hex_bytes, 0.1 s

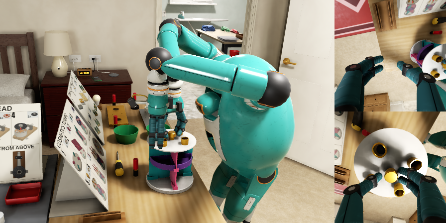R 33 514 1084, 1 100 -1, 79 -1 61, 34, tips 0 -26 146, 12 25 146, -12 25 146. L -17 424 843, -1 100 1, 1 -1 100, 29, tips 0 24 146, 12 -23 147, -12 -23 147. Base. Camera 1524, 1 37 93, 100 -3 0

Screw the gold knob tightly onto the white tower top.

7F98008017FC80A532BB1800800800800800800800800800800800800800800800C45800800800800800800800800800800800800
